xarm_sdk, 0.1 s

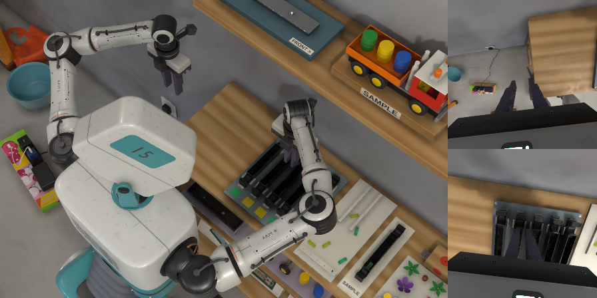R 534 -109 38, 0 0 -100, 3 -100 0, 13. L 438 281 132, 0 0 -100, 3 -100 0, 35. Base. Camera -254 -656 1734, 35 37 -86, 70 -71 -2
right.set_servo_cartesian([534.3, -109.0, 38.2, 179.9, -0.1, 1.8])
right.set_gripper_position(89)
left.set_servo_cartesian([437.8, 281.2, 132.4, 179.7, -0.1, 1.8])
left.set_gripper_position(229)
base.move(0.0, 0.0, 0.0)

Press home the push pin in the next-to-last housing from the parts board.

right.set_servo_cartesian([534.4, -108.8, 42.0, 179.9, 0.0, 1.8])
right.set_gripper_position(90)
left.set_servo_cartesian([438.2, 281.3, 132.1, 179.7, 0.0, 1.8])
